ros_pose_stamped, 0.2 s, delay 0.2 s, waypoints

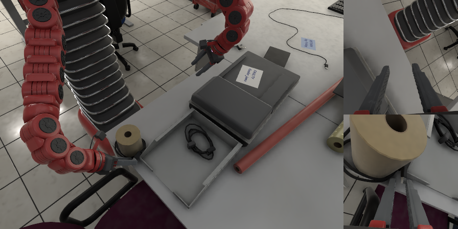R 665 -234 28, 18 65 -73, 88 23 42, 19. L 576 202 167, -47 -16 -87, -85 34 40, 44. Camera 981 -352 730, -42 43 -80, 69 72 2
right_pose: {position: {x: 0.6646, y: -0.2340, z: 0.0279}, orientation: {x: -0.516, y: -0.775, z: -0.345, w: 0.115}}
right_gripper: {position: 0.0192}
left_pose: {position: {x: 0.5758, y: 0.2017, z: 0.1667}, orientation: {x: 0.568, y: -0.782, z: -0.074, w: 0.246}}
left_gripper: {position: 0.0438}

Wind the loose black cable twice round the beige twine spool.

right_pose: {position: {x: 0.6676, y: -0.2303, z: 0.0290}, orientation: {x: -0.516, y: -0.775, z: -0.345, w: 0.114}}
right_gripper: {position: 0.0000}
left_pose: {position: {x: 0.5759, y: 0.2025, z: 0.1664}, orientation: {x: 0.570, y: -0.780, z: -0.075, w: 0.247}}
